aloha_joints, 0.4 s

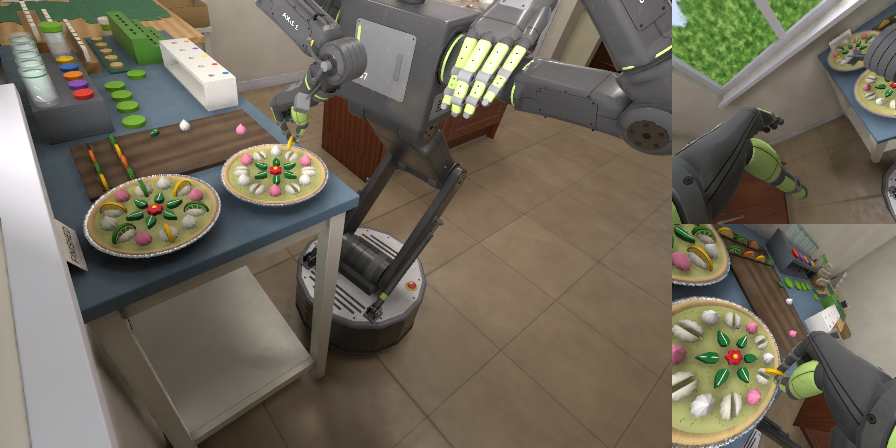R joints 118 -3 -109 99 116 -109 161, 342 -25 945, -19 -11 -98, 28 -96 5, 0, tips 15 37 124, 17 53 125, 7 45 63, -10 43 56, -22 42 51. L joints 113 76 -51 128 104 -112 53, 297 308 1145, 0 0 -100, -100 0 0, 96, tips 15 12 123, 21 -106 124, 4 -106 125, -13 -107 122, -28 -104 102. Torso joints 339. Base. Camera 809 503 1339, -57 -47 -68, -69 72 8
[1.971, 1.333, -0.888, 2.230, 1.807, -1.955, 0.923, 1.00, 0.015, 0.012, 0.123, 0.021, -0.106, 0.124, 0.004, -0.106, 0.125, -0.013, -0.107, 0.122, -0.028, -0.104, 0.102, 2.053, -0.051, -1.910, 1.723, 2.025, -1.903, 2.818, 0.00, 0.015, 0.037, 0.124, 0.017, 0.053, 0.125, 0.007, 0.045, 0.063, -0.010, 0.043, 0.056, -0.022, 0.042, 0.051, 0.339, 0.000, 0.000, 0.000]

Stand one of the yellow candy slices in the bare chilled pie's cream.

[1.971, 1.333, -0.888, 2.229, 1.807, -1.956, 0.922, 1.00, 0.015, 0.012, 0.123, 0.021, -0.106, 0.124, 0.004, -0.106, 0.125, -0.013, -0.107, 0.122, -0.028, -0.104, 0.102, 2.001, -0.026, -1.926, 1.737, 1.978, -1.855, 2.808, 0.00, 0.017, 0.047, 0.121, 0.018, 0.043, 0.121, 0.007, 0.045, 0.063, -0.010, 0.042, 0.056, -0.022, 0.042, 0.051, 0.339, 0.000, 0.000, 0.000]
